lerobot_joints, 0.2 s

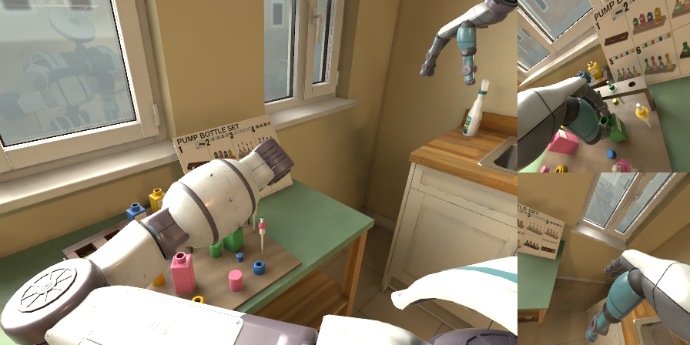R joints 128 53 -54 104 -105 105 -136, 706 -281 1320, 0 0 -100, 100 0 0, 119, tips 21 -14 152, 30 130 154, 6 130 155. L joints 99 56 -67 119 43 -111 100, 704 320 954, 2 4 -100, -62 -78 -4, 15, tips 21 -40 153, 34 -76 154, 9 -74 154. Torso joints 395. Base. Camera 36 400 1455, 86 -21 -46, -24 -97 -2
{"right_j1.pos": 127.6, "right_j2.pos": 52.6, "right_j3.pos": -53.9, "right_j4.pos": 104.1, "right_j5.pos": -104.7, "right_j6.pos": 105.2, "right_j7.pos": -136.2, "right_grip.pos": 100, "right_thumb_x.pos": 21.3, "right_thumb_y.pos": -13.6, "right_thumb_z.pos": 151.9, "right_index_x.pos": 30.0, "right_index_y.pos": 129.6, "right_index_z.pos": 153.6, "right_middle_x.pos": 5.7, "right_middle_y.pos": 130.2, "right_middle_z.pos": 154.5, "left_j1.pos": 98.9, "left_j2.pos": 56.3, "left_j3.pos": -67.2, "left_j4.pos": 118.7, "left_j5.pos": 42.5, "left_j6.pos": -111.1, "left_j7.pos": 99.9, "left_grip.pos": 12, "left_thumb_x.pos": 21.1, "left_thumb_y.pos": -39.8, "left_thumb_z.pos": 152.8, "left_index_x.pos": 33.6, "left_index_y.pos": -76.2, "left_index_z.pos": 154.4, "left_middle_x.pos": 9.0, "left_middle_y.pos": -73.7, "left_middle_z.pos": 154.1, "t1.pos": 394.8, "forward.pos": 0.0, "left.pos": 0.0, "turn_left.pos": 0.0}

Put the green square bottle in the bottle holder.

{"right_j1.pos": 127.6, "right_j2.pos": 52.6, "right_j3.pos": -53.9, "right_j4.pos": 104.1, "right_j5.pos": -104.6, "right_j6.pos": 105.2, "right_j7.pos": -136.2, "right_grip.pos": 100, "right_thumb_x.pos": 21.2, "right_thumb_y.pos": -13.5, "right_thumb_z.pos": 151.9, "right_index_x.pos": 30.0, "right_index_y.pos": 129.5, "right_index_z.pos": 153.6, "right_middle_x.pos": 5.7, "right_middle_y.pos": 130.2, "right_middle_z.pos": 154.5, "left_j1.pos": 99.5, "left_j2.pos": 56.2, "left_j3.pos": -66.5, "left_j4.pos": 118.8, "left_j5.pos": 43.2, "left_j6.pos": -111.9, "left_j7.pos": 99.4, "left_grip.pos": 0, "left_thumb_x.pos": 22.2, "left_thumb_y.pos": -50.4, "left_thumb_z.pos": 149.7, "left_index_x.pos": 32.5, "left_index_y.pos": -70.5, "left_index_z.pos": 152.3, "left_middle_x.pos": 8.8, "left_middle_y.pos": -67.9, "left_middle_z.pos": 152.2, "t1.pos": 394.8, "forward.pos": 0.0, "left.pos": 0.1, "turn_left.pos": 0.0}
